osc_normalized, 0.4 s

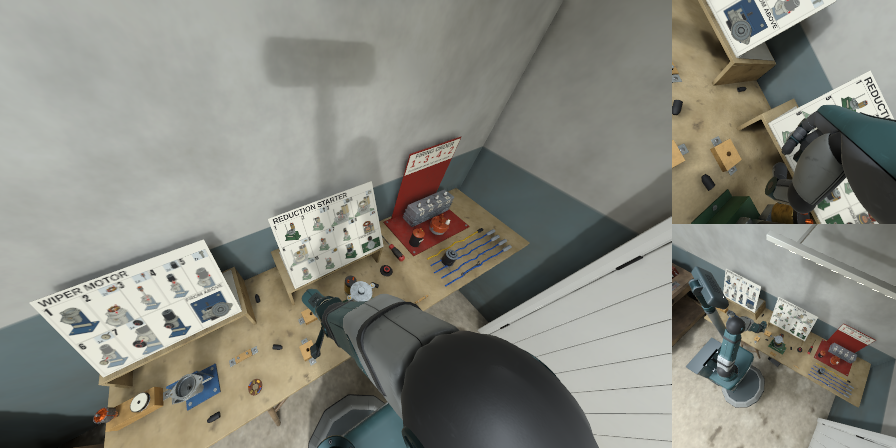R 48 485 259, 20 6 -98, -28 96 0, 7, tips 17 31 106, 18 63 108, 6 43 75. Base. Head 62 50. Camera -24 241 961, 30 57 -77, 88 -47 0

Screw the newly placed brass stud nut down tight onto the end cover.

[0.000, 0.000, 0.000, 0.000, 0.000, 0.000, 0.85, 0.000, 0.000, 0.000, 0.000, 0.000, 0.000, 0.000, 0.000, 0.000, 0.587, 0.001, 0.003, 0.000, 0.000]
